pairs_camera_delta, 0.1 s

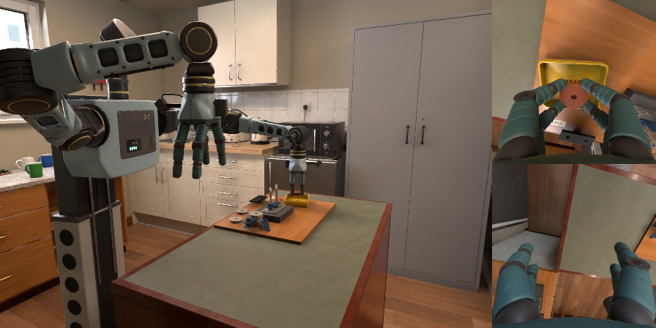R -85 1 623, 1 98 18, 27 -17 95, 112, tips 19 -66 131, 19 66 131, -19 66 131, -19 -66 131. L 202 106 1269, 1 98 17, -18 17 -97, 18, tips 19 17 130, 19 -18 130, -19 -21 132, -19 21 131. Base. Camera 1253, -1 -98 -18

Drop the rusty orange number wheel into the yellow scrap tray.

R: position x=+0 y=+0 z=+0 | L: position x=+1 y=+9 z=+1 rotation rx=+0.0 ry=-0.1 rz=-0.1 grip=-15 thumb thumb_x=-1 thumb_y=-5 thumb_z=-2 index index_x=+0 index_y=+9 index_z=-3 middle middle_x=+0 middle_y=+16 middle_z=-5 ring ring_x=+0 ring_y=-15 ring_z=-5 | base forward=+0 left=+0 turn_left=+0.0
